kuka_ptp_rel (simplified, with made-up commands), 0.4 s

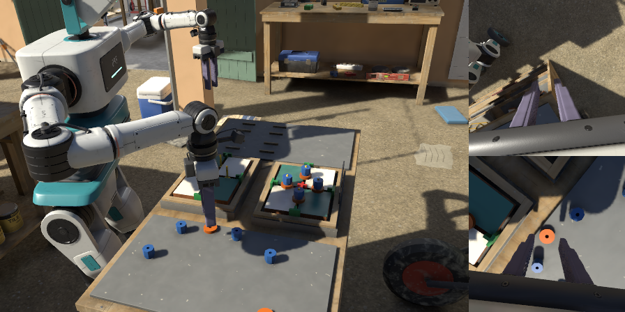R joints 87 67 -90 106 -91 88 24, 434 -347 56, 0 1 -100, 25 -97 -1, 47. L joints 103 82 -94 113 95 -97 -6, 377 411 126, 0 0 -100, 60 80 0, 29. Torso joints 367. Camera 556 -1146 659, -6 87 -48, 100 4 -4

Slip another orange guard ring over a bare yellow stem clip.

R: PTP_REL {A1 -1.78, A2 -0.20, A3 -0.62, A4 -0.40, A5 -1.26, A6 -1.98, A7 -0.13}
L: PTP_REL {A1 -0.01, A2 -0.06, A3 -0.01, A4 -0.05, A5 0.00, A6 -0.01, A7 0.02}
